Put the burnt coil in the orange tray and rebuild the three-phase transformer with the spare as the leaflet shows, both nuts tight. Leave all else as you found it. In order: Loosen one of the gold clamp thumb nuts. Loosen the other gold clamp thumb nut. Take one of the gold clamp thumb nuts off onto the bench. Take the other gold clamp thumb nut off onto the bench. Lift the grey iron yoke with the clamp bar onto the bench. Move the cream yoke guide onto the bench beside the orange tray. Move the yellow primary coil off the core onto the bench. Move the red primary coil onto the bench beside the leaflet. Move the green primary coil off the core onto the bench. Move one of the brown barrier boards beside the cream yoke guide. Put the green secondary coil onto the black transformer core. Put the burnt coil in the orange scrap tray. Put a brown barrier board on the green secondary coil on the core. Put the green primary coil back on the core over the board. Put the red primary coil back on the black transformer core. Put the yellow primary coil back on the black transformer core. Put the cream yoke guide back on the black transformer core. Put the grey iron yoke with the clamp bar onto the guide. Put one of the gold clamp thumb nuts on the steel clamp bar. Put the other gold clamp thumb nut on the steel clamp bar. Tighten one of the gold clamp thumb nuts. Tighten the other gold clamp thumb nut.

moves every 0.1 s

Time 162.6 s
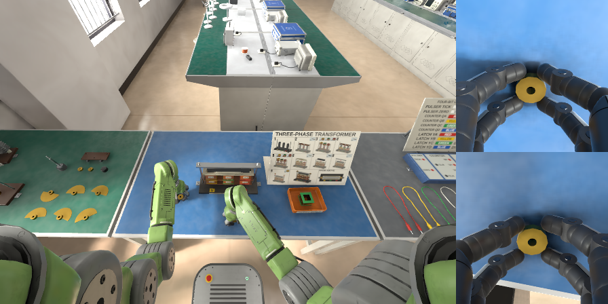C552 R508710312500600500596500527013t518487646i518516646m482516646r482484646e546635246 L438710339500600500404500473008t518511647i518487647m482484646r482512647e447646263 E500552

Rt500504500i500496500m500496500r500504500 Lt500495500i500505500m500504500r500495500
Rt500504500i500496500m500496500r500504500 Lt500495500i500505500m500504500r500499500
R501499499t500504500i500496500m500496500r500504500 L500498499t500495500i500506500m500504500
R501489499t500504500i500496500m500496500r500504500 L500487499t500500499i500506500m500499500
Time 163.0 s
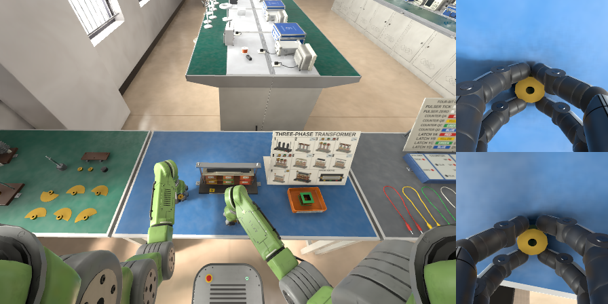C552 R508709311501600500596500527005t518491647i518511646m482513647r482489646e546634246 L438709339500600500404500473000t518506647i518491648m482488647r482512647e447646263 E500552

R501476499t500505500i500496500m500495500r500504500 L500473500t500498499i500504498m500503499r500495498
R500462499t500505500i500496500m500494500r500504500 L500459500t500493497i500509495m500509496r500489496
R501454499i500501500r500499500 L501450498500499500500t500489495i500514492m500515493r500483493
R504451505500499500500i500501500m500492499 L506447497500494500500t500489495i500516492m500516493r500482492
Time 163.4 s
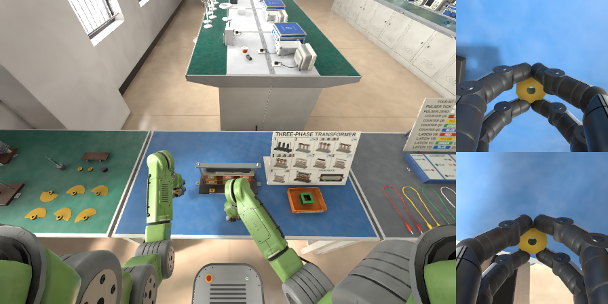C552 R508692312500600501596500527001t519494647i518510647m482511648r482489647e547631244 L438690339500600501404501471000t519504646i518494646m482492645r482506645e447644263 E500552

R507452512t500504498i500495498m500493497r500506498 L513450497499488500500t500489495
R510454519t500508496i500488495m500487494r500513495 L519458498499482500500
R513457524t499512493i500482492m500482490r500518492 L523467499499477500500m500511495
R515460527500499499500t499512494 L524473500499474500500
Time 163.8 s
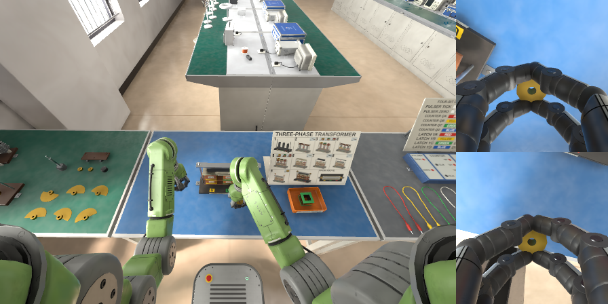C552 R513673320500600501596500528000t519497645i518506645m482506646r482493645e545624249 L447674338500600501417500445000t520502645i518496645m482494644r482505645e449640266 E500552

R517462529r500515493 L523476501500474500500
R518464531500499500500 L521478501500474500500
R519467533 L519480503500474499500
R520472536500499499500e496484534 L518482506500475499500
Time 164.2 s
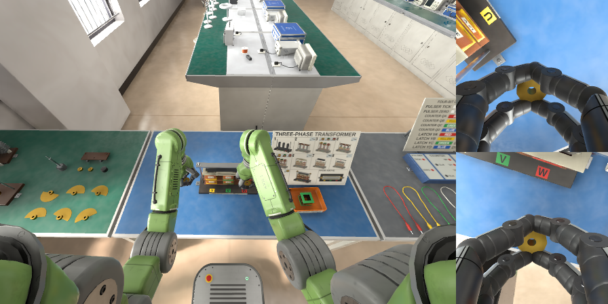C552 R521659335500600500596500529000t519498645i518506645m482506646r482493645e542615261 L455665340500600500444500417000t520502645i518495645m482494644r482505645e451632268 E500552

R522477539500499499500 L516483508500475499500
R523485541500499500500 L515484511500475500500
R522492539501499500500 L514485512500474500500
R518497532501499500500 L512484514500474499500i500514493m500512495
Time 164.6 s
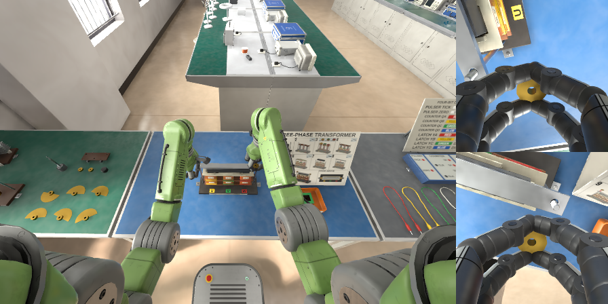C552 R530654352500600500595500531000t519498645i518506645m482506646r482493645e542610276 L462659344500600500480500402000t520502645i518495645m482494644r482505645e453625272 E500552

R514500523501499500500 L510484515500475499500
R508504512 L509485517501475500500t498492496
R503507505 L508488518501475500500
R501507501e500499501 L505495518500477500500
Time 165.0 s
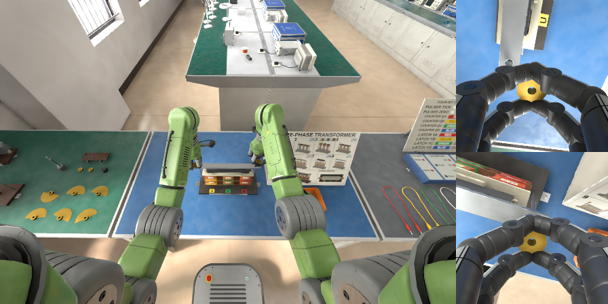C552 R534656357500600500595500532000t519498645i518506645m482506646r482493645e543609282 L465654353500600500517500402000t520502645i518496645m482494644r482505645e455619280 E500552

R501504500 L504501518500480500500
L502504514501485500500
L501505508501491499500
L500505503501495499500
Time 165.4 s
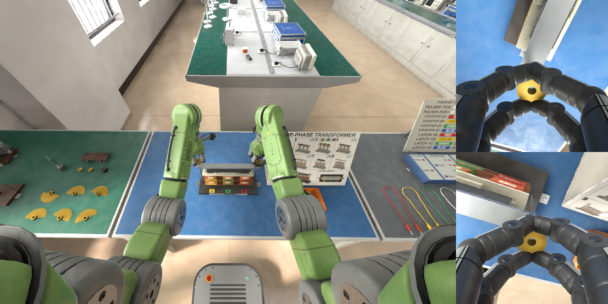C552 R534657357500600500595500532000t519498645i518506645m482506646r482493645e543609281 L467656358501600499537499407000t520502645i518496645m482494644r482505645e456621287 E500552

L500503501501497500500
hold
hold
hold
hold
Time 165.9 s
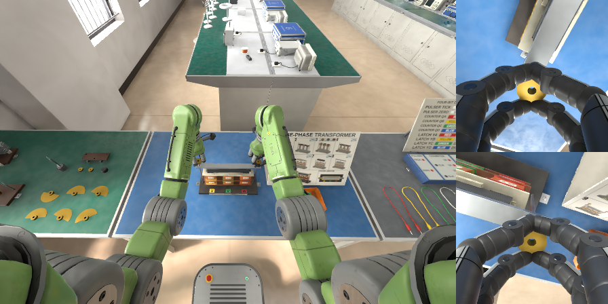C552 R534657357500600500595500532000t519498645i518506645m482506646r482493645e543609282 L467657359500600500538500408000t520502645i518495645m482494644r482505645e456622287 E500552

R500501500 L500500499
R500502500 L500501498
R500504499 L500502498
R500505499 L500502498e500500500
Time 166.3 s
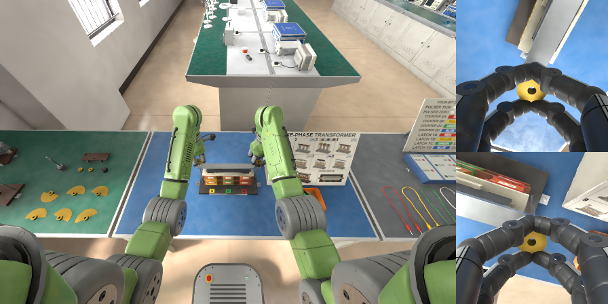C552 R534659358500600500595500532000t519498645i518506645m482506646r482493645e543609282 L467658359500600500538500408000t520502645i518496645m482494644r482505645e456623287 E500552

R500506499 L500503499e500500500
R500505499 L500506499e500502499
R500503499 L499507499e500502499
R500500499 L500505499e500501499
